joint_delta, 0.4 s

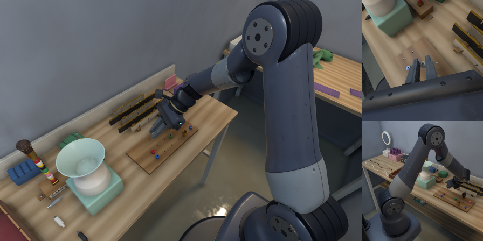R joints 28 45 92 -128 -56 -124, 525 -80 93, 32 57 -76, 88 -48 1, 15. Torso joints 512. Base. Camera 225 267 659, 33 -59 -73, -82 -56 8

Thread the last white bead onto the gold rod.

R406496381448415608495 B500500500
